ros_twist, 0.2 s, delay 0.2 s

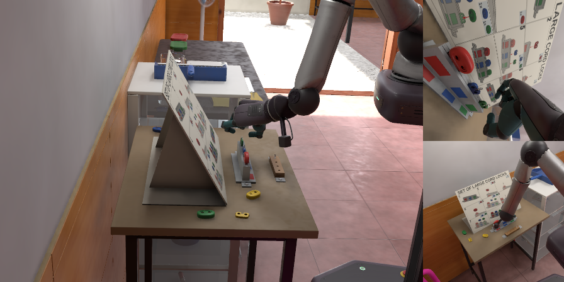R 508 162 851, 22 -65 -73, 98 17 14, 21, tips 17 22 106, 17 72 108, 6 43 74, -10 40 66, -22 39 59. Base. Camera 359 1542 1373, 15 -92 -37, -98 -18 4

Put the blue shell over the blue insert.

twist: {linear: {x: 0.078, y: -0.163, z: 0.040}, angular: {x: 0.52, y: -0.31, z: 0.15}}
gripper: {position: 0.021}
thumb: {thumb_x: 0.000, thumb_y: 0.000, thumb_z: 0.000}
index: {index_x: 0.000, index_y: 0.000, index_z: 0.000}
middle: {middle_x: 0.000, middle_y: 0.000, middle_z: 0.000}
ring: {ring_x: 0.000, ring_y: 0.000, ring_z: 0.000}
little: {little_x: 0.000, little_y: 0.000, little_z: 0.000}
cmd_vel: {linear: {x: 0.000, y: 0.000}, angular: {z: 0.00}}
